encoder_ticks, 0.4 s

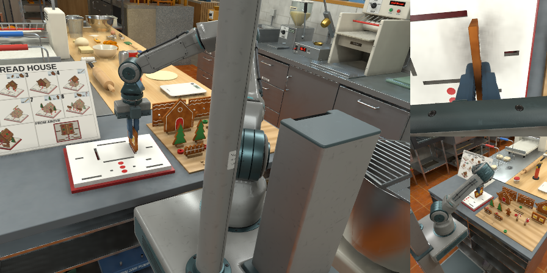R joints -144 -53 -111 111 -58 61 62, 522 100 87, 0 1 -100, -6 -100 0, 7. Torso joints 572. Base. Camera -429 406 603, 75 -47 -46, -50 -87 8
415,1443,789,3307,1388,2747,2756,7,572,0,0,2048

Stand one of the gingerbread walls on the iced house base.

408,1435,777,3310,1374,2736,2764,0,572,0,0,2048
